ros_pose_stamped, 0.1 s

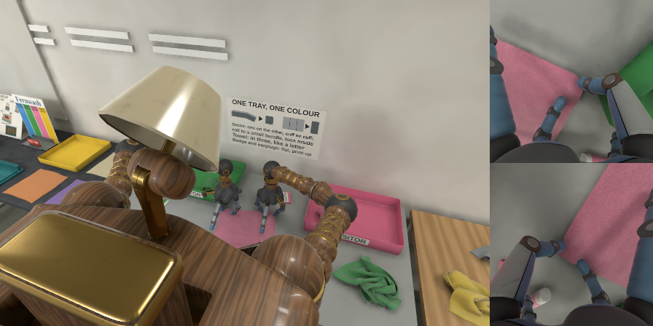R 770 -30 820, 0 0 -100, -5 100 0, 37, tips 0 -29 179, 146 0 157, 0 28 178, -146 0 157. L 705 181 820, 0 0 -100, 12 99 0, 37, tips 0 29 179, 146 0 158, 0 -28 178, -146 0 157. Base. Camera -243 -282 1908, 75 29 -60, 35 -94 -1
right_pose: {position: {x: 0.7699, y: -0.0298, z: 0.8196}, orientation: {x: -0.023, y: 1.000, z: -0.001, w: 0.002}}
right_gripper: {position: 0.0373}
right_thumb: {thumb_x: 0.0000, thumb_y: -0.0287, thumb_z: 0.1787}
right_index: {index_x: 0.1463, index_y: -0.0001, index_z: 0.1573}
right_middle: {middle_x: 0.0004, middle_y: 0.0282, middle_z: 0.1782}
right_ring: {ring_x: -0.1462, ring_y: 0.0001, ring_z: 0.1575}
left_pose: {position: {x: 0.7050, y: 0.1807, z: 0.8199}, orientation: {x: -0.058, y: -0.998, z: -0.001, w: 0.002}}
left_gripper: {position: 0.0371}
left_thumb: {thumb_x: 0.0000, thumb_y: 0.0287, thumb_z: 0.1789}
left_index: {index_x: 0.1457, index_y: 0.0002, index_z: 0.1577}
left_middle: {middle_x: 0.0000, middle_y: -0.0281, middle_z: 0.1785}
left_ring: {ring_x: -0.1458, ring_y: 0.0001, ring_z: 0.1574}
base: {forward: 0.0000, left: 0.0000, turn_left: 0.000}

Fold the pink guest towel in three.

right_pose: {position: {x: 0.7694, y: -0.0281, z: 0.8166}, orientation: {x: -0.022, y: 1.000, z: -0.003, w: 0.002}}
right_gripper: {position: 0.0298}
right_thumb: {thumb_x: 0.0000, thumb_y: -0.0237, thumb_z: 0.1787}
right_index: {index_x: 0.1465, index_y: -0.0001, index_z: 0.1574}
right_middle: {middle_x: 0.0002, middle_y: 0.0248, middle_z: 0.1787}
right_ring: {ring_x: -0.1461, ring_y: 0.0002, ring_z: 0.1570}
left_pose: {position: {x: 0.7052, y: 0.1782, z: 0.8178}, orientation: {x: -0.058, y: -0.998, z: -0.001, w: 0.002}}
left_gripper: {position: 0.0294}
left_thumb: {thumb_x: 0.0000, thumb_y: 0.0237, thumb_z: 0.1788}
left_index: {index_x: 0.1453, index_y: 0.0002, index_z: 0.1581}
left_middle: {middle_x: 0.0001, middle_y: -0.0249, middle_z: 0.1789}
left_ring: {ring_x: -0.1456, ring_y: 0.0001, ring_z: 0.1576}
base: {forward: 0.0000, left: -0.0001, turn_left: 0.000}
